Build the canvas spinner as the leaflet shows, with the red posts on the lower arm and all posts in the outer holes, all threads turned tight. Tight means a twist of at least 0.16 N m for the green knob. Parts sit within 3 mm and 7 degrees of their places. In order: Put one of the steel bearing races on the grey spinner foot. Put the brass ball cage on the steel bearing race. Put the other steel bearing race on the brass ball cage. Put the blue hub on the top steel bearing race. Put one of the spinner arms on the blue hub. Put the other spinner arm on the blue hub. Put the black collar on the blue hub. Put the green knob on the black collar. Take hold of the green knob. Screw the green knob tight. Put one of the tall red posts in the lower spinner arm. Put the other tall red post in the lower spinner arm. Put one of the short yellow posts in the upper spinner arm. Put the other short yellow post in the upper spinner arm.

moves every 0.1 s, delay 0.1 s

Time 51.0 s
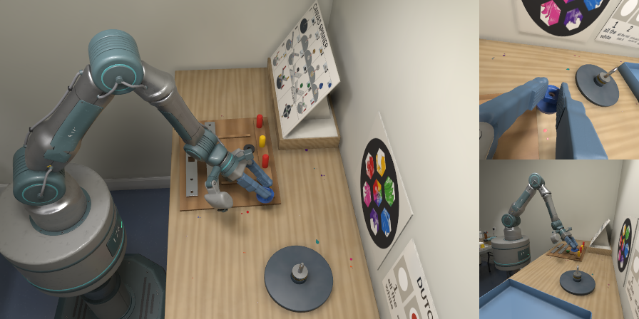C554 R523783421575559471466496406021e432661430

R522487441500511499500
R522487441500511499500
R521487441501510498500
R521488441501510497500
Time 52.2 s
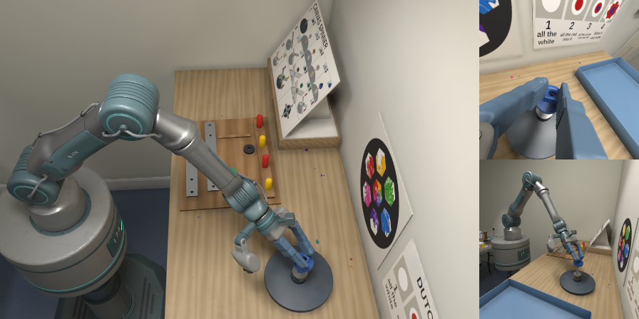C554 R542779370567557451441500419021e441668407

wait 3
R498499502
hold
R499499502
hold
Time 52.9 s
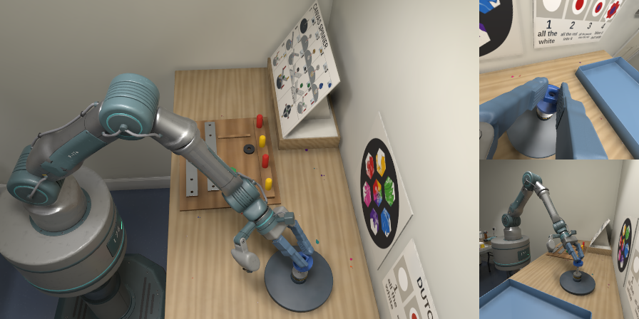C554 R542780370567557451441500419021e441668408

hold
hold
R498499500
R498501499
R498503499
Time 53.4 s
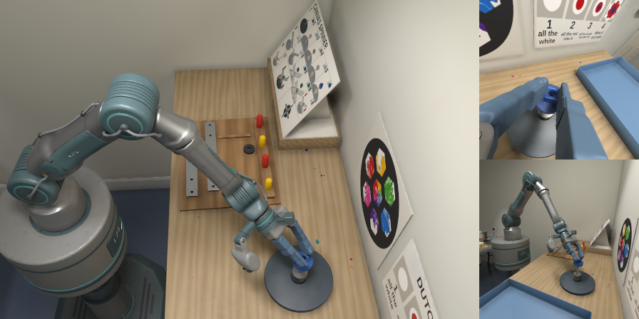C554 R542780371567557451441500419021e441669408

R498504499
R499504500
R499503501
R499503501
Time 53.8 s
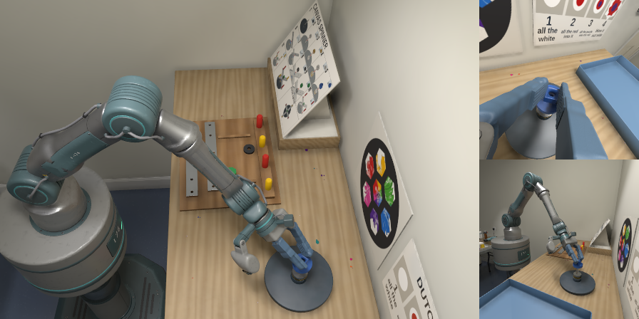C554 R542783370567557451441500419021e443670407

R498503500
R499502500
R499501500
R499501501
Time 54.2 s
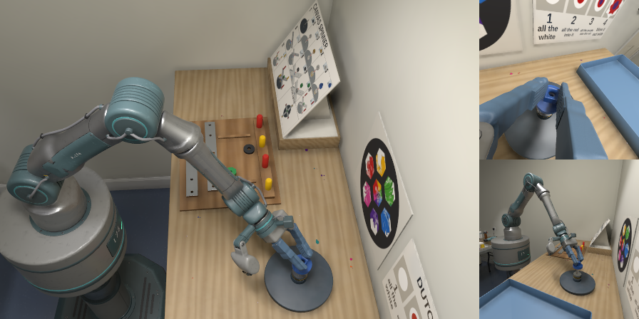C554 R542784370567557451441500419021e443671407

R499501501
R499501500
hold
hold
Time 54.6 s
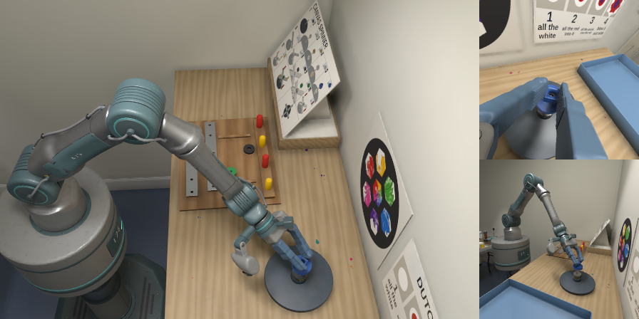C554 R542785370567557451441500419021e444671407

hold
R498511501
R498523500
R498524500
R498513500
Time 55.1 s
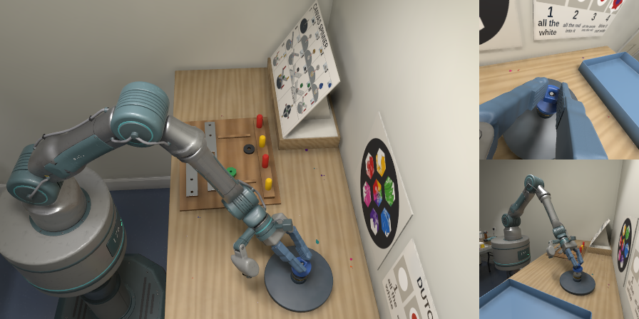C554 R542792370567556452441500419021e448676407

R498505500
hold
hold
R498499500500501500512
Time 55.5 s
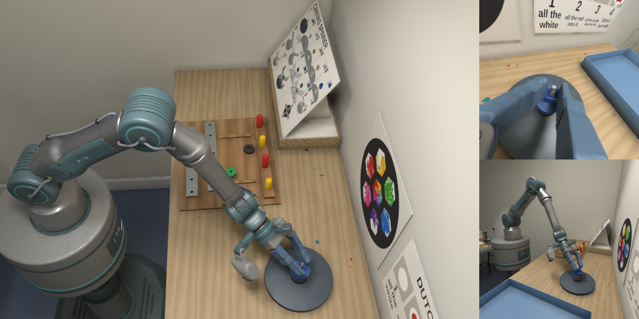C554 R542794370567556451441500419021e449677407

hold
hold
hold
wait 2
R498498499500500500513
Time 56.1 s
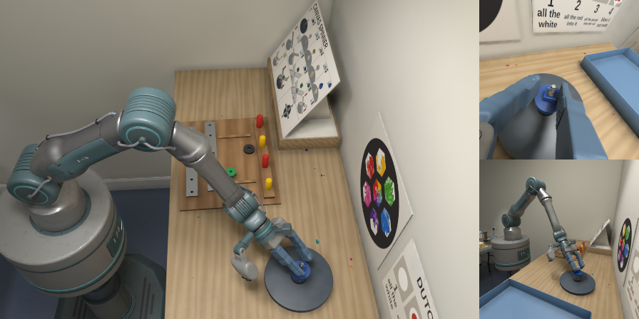C554 R542794370566556451440500420033e449677407

R497496498
R492491503
R485486511
R475482524501502501500
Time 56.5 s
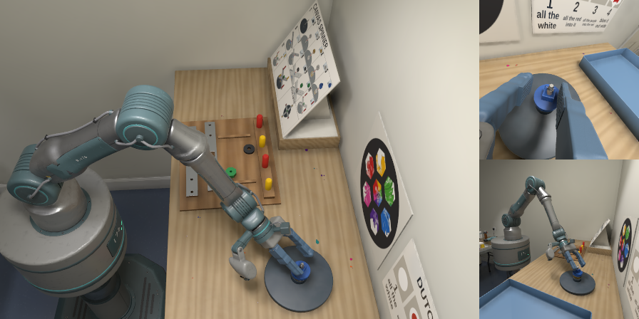C554 R539791372566557451441500420046e446674408

R468482535504504502500
R465489545506506504500
R465497551507507505500
R467503553508509506500
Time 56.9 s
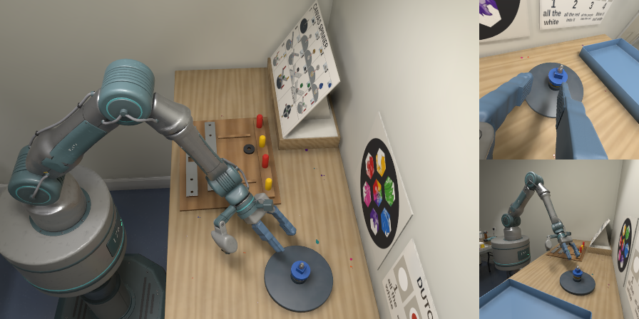C554 R526786387561562451435503424046e439666416

R467507554509510506500
R467509554511511507500
R467509554512513507500
R467509555514514507500
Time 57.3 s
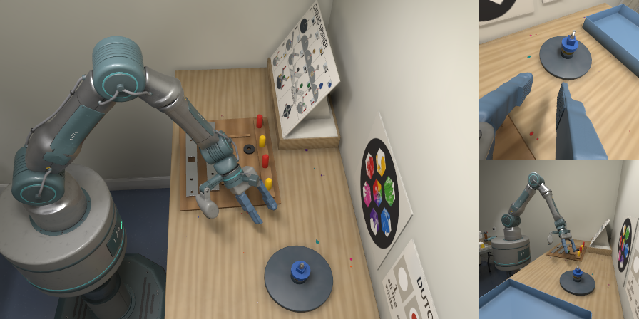C554 R513789410547574452424507436046e433662428

R467510556515514507500
R467510555516515508500
R467510555517515508500
R467509556518515508500
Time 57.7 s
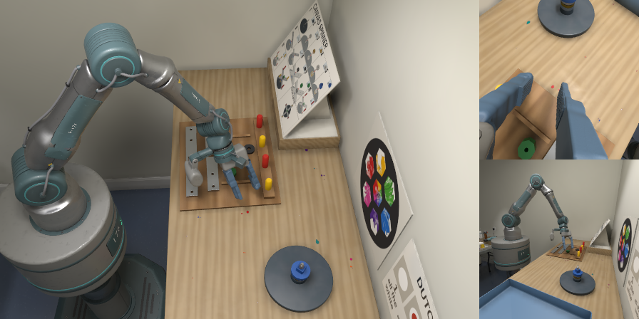C554 R498794434529587461411510456046e429661438

R467508557518515509500
R467508557518514509500
R467509556517512509500
R468509556516511509500
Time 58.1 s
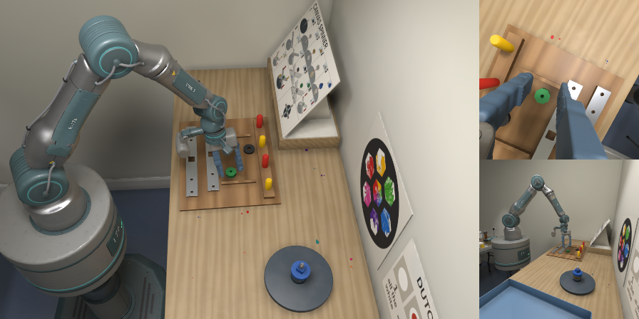C554 R482799462509598482402506480046e425661446

R469509555515509509500
R471512549512506509500
R476515540509504507500
R485516526505502504500
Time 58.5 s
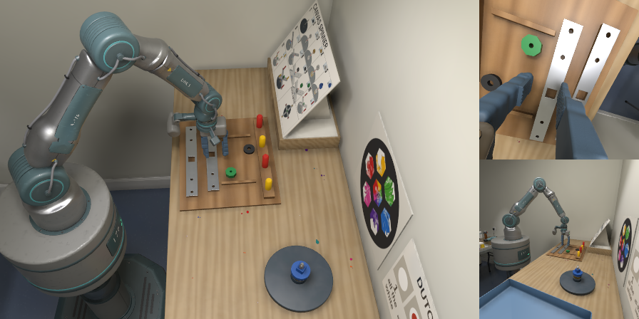C554 R472803481498600496401497490046e425663451

R492514512
R497508503
hold
R499499499
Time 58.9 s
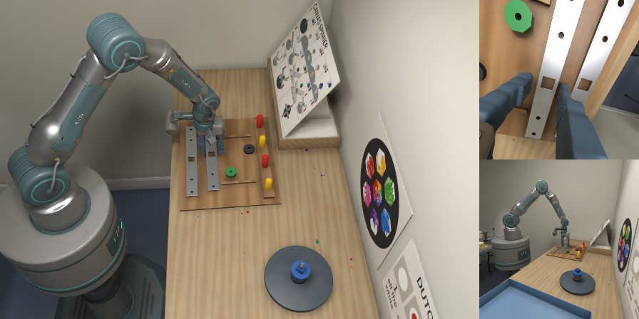C554 R469808486495600499401495491046e427667455

hold
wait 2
R499499498
hold
R500499498
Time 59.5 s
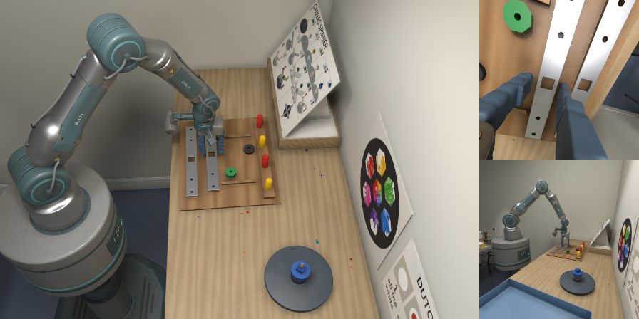C554 R469809486495600499401495491046e427667455

hold
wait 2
R499499499
R499501500
R499503500
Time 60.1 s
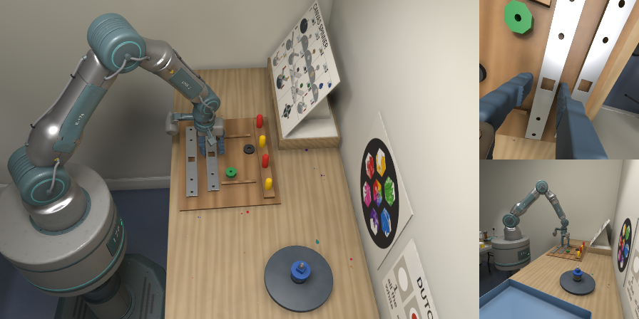C554 R469809486495600499401495491046e427667455

R499504500
R499505499
R499505499
R499504499
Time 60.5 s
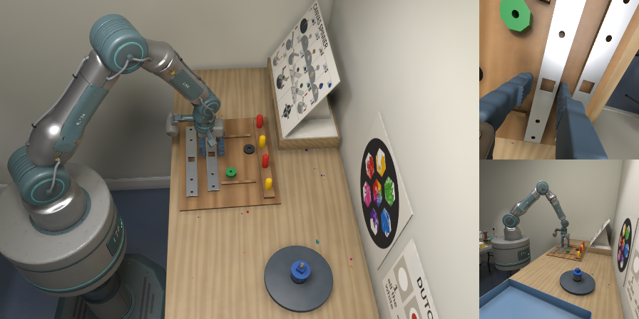C554 R469811486495600499401495491046e428668456

R499503499
R499502499
R499502499
R499501499
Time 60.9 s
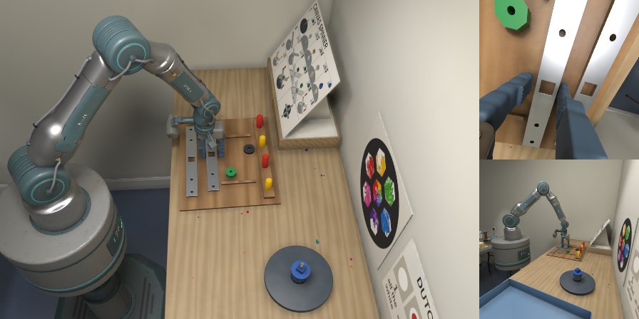C554 R469813486495600499401495491046e429670457

R499501499
R499501499
R499499499
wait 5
R500498499500500500460
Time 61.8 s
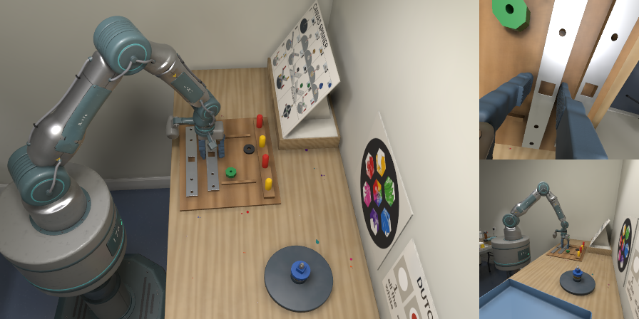C554 R469814486495600499401495491046e429670457

R501498499500500500460
R500499499501500500460
R499499499501500500490
R499499499500500500490
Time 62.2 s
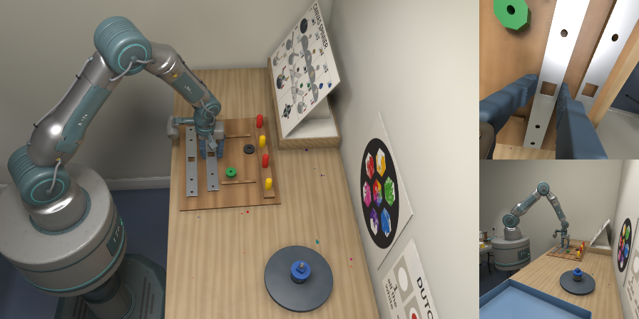C554 R469814486495600499401495491037e429670457

R499499499500500500490
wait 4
R501489498
R503479494
R511469480501502500500
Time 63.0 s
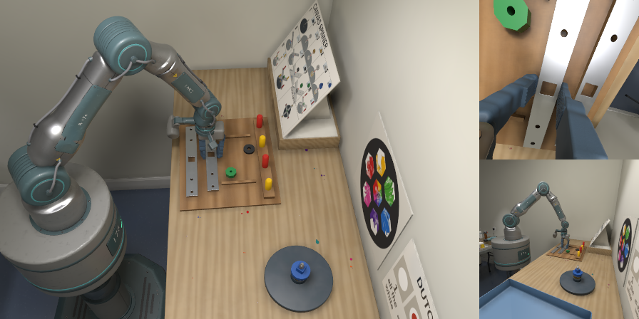C554 R470812486495600499401495491037e429669456

R520466466500505500500
R527468456500507500500
R530474451500507500500
R531477449499508499500
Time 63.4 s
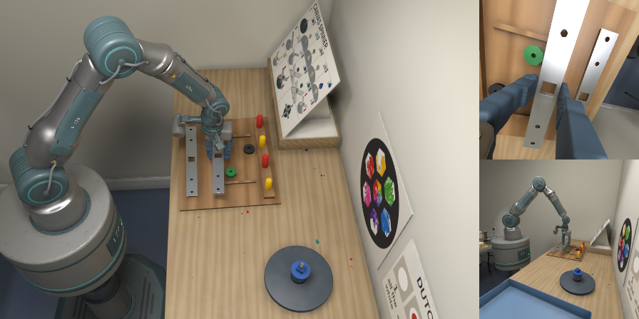C554 R479798470494600501400494499037e428661441

R531479449499509499500
R531479449499510500500
R532479448499510500500
R532479448499510499500
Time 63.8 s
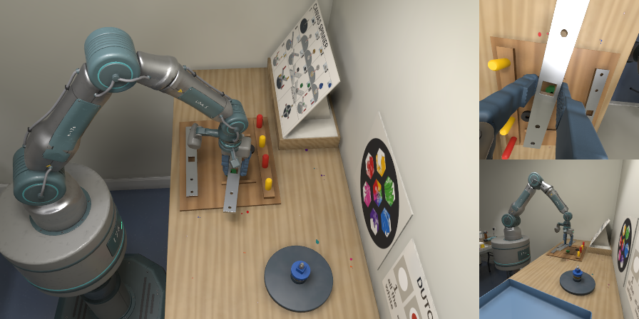C554 R493789448494600501401494513037e431660429

R531479448500510499500
R531479448500511499500
R532479449499511499500
R532479449499511500500
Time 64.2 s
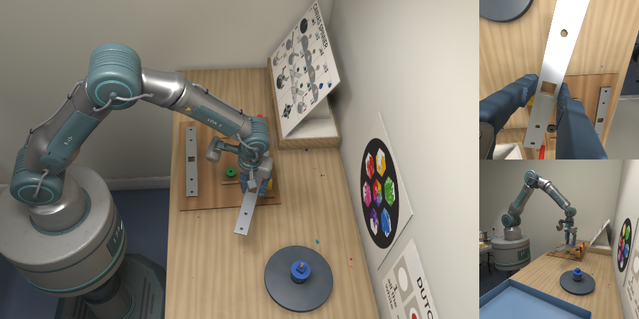C554 R507781425494600502404494529037e434662417

R531479449499510500500
R531479449499510499500
R531479449499510499500
R532481449500509499500
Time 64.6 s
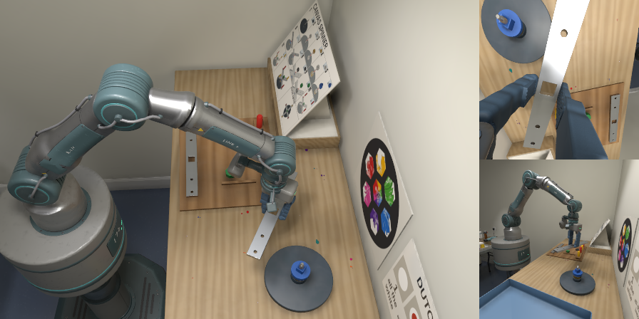C554 R521772403494600503410494543037e440668407

R531488450500509499500
R529505453499508499500
R524523460499507499500
R515534476499506499500
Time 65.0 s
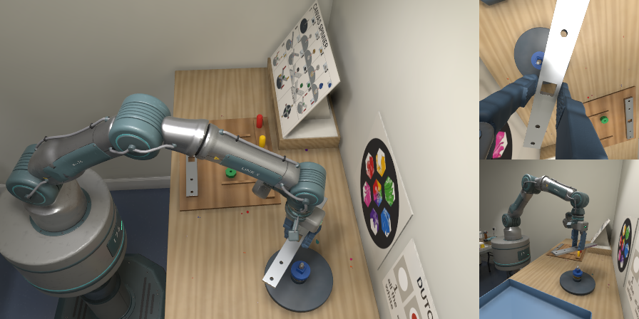C554 R533770384495600504416494553037e448677399

R505535491499504499500
R499527500
R498517503
R499507503
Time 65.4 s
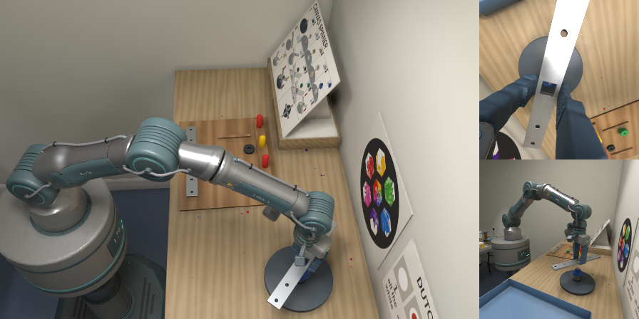C554 R538785376495600503419494559037e454687395

R499501502
hold
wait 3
R498497503
hold
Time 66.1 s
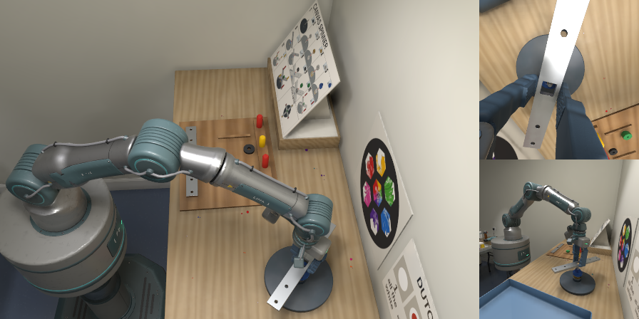C554 R538787377495600503419494559037e454688395

hold
hold
R499509500
R499518500
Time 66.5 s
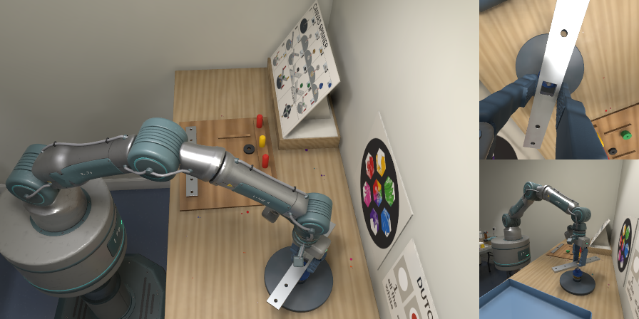C554 R538787377495600503419494558037e454688395

R499514500
hold
R498497500
R498497501
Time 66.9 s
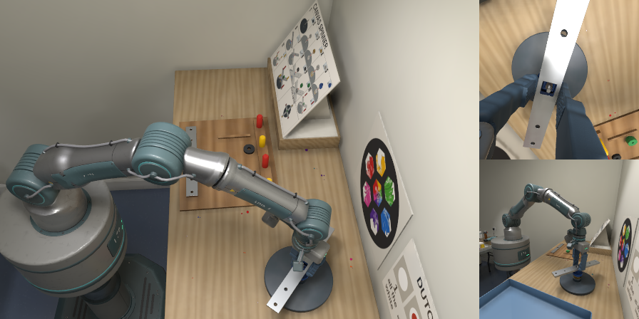C554 R538792377495600503419494558037e455690394

hold
R499499501
hold
R499500501
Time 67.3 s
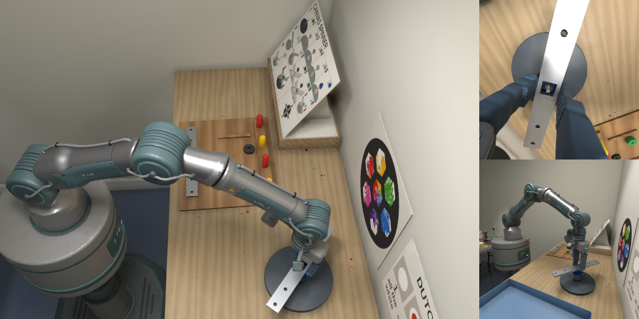C554 R537793377495600503419494558037e455690394

R499500501
R499500501
R499500501
R499502501
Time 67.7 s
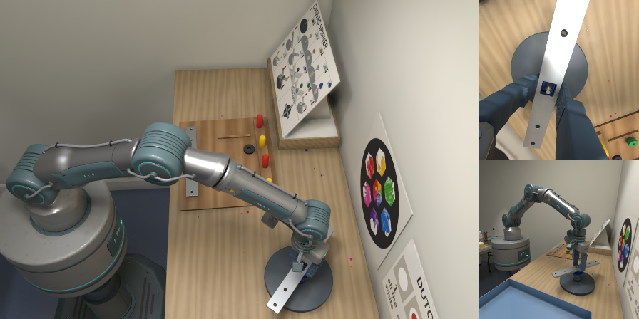C554 R538794377495600503419494558037e456690394

R498503501
R498503501
R499503500
R499503500
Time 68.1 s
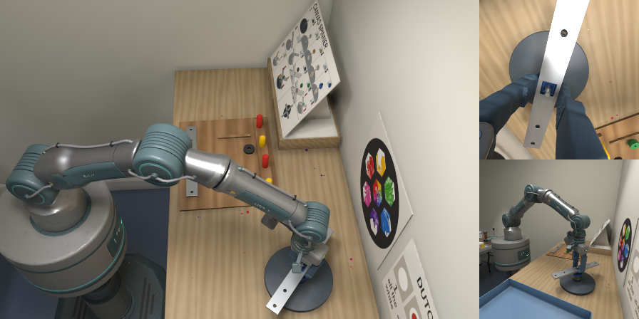C554 R537796377495600503419494558037e456692394

R499502501
R499501501
R499500501
R499500501
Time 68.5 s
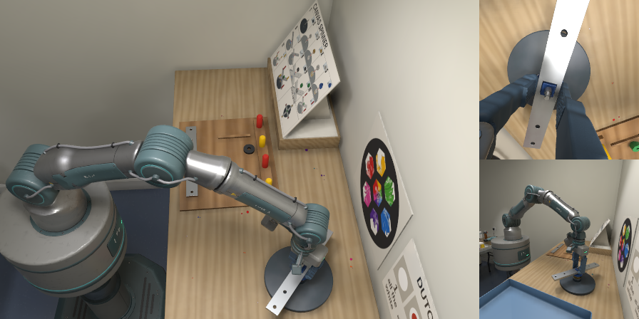C554 R538798377495600503419494558037e456692394

hold
R498499501
R498499501
R499499501
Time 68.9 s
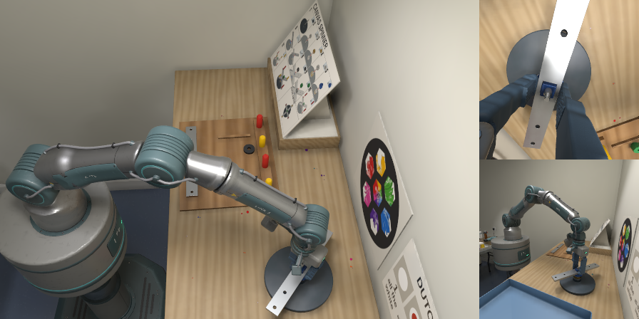C554 R537799377495600503419494558037e457693394

R499500501
hold
R499498501
hold
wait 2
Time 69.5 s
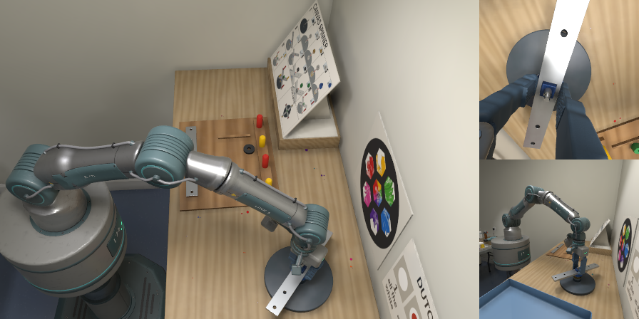C554 R538799377495600503419494558037e457693394

hold
hold
R498499501500500500510
R498499501500500500509
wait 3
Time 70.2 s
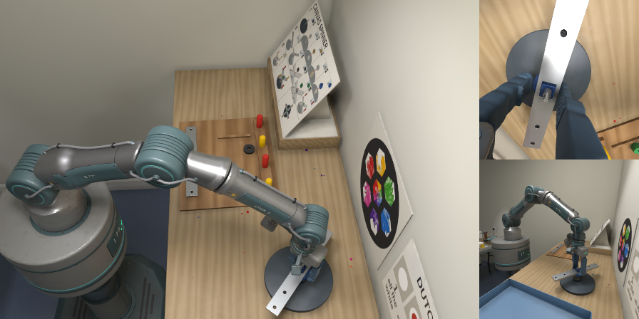C554 R537799377495600503419494558047e457693394

hold
R498498501
R497495502
R497486503
R496477505
R486470516500498500500
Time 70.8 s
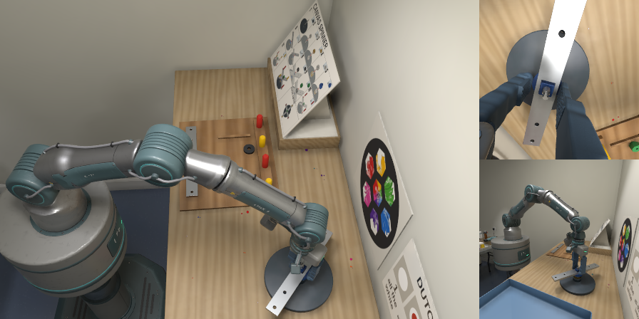C554 R537795378495600503419494558047e455689395

R475468529500495500500
R466479541500493500500
R461494548500492500500
R459504550500491500500
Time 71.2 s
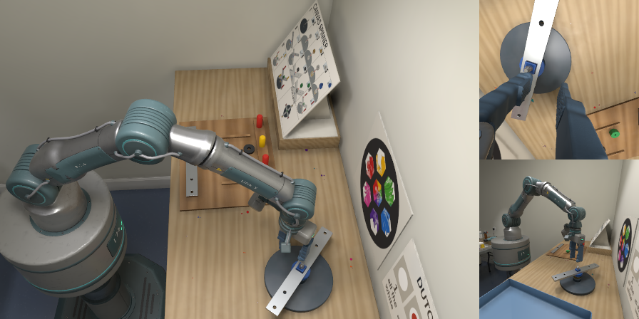C554 R528785389496600503415495553047e447676401

R458507549500490501500
R458508549500489501500
R458508549500489501500
R458508549501489501500
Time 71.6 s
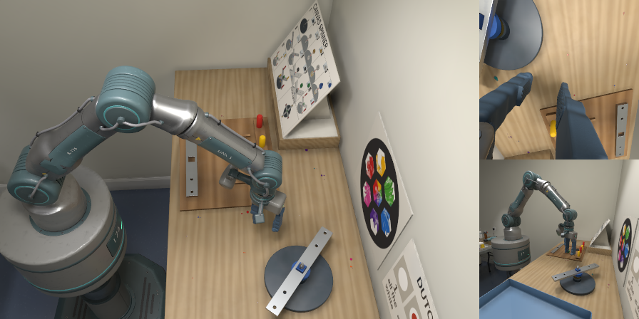C554 R510788410496600501408495540047e438665412

R458509549501489500500
R459509549501489500500
R459508549501489501500
R459508549501489501500
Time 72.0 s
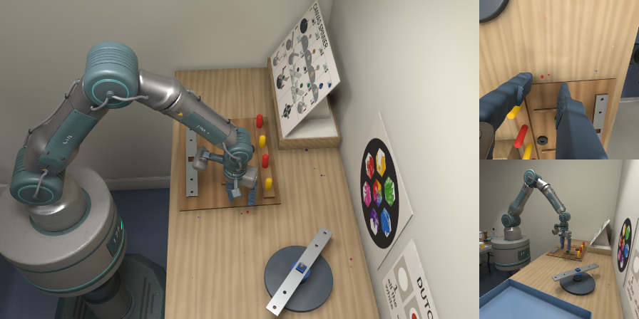C554 R492793432496600501403496524047e430659423

R459508549500489500500
R458508549500489500500
R458508549501490501500
R459509548501491501500
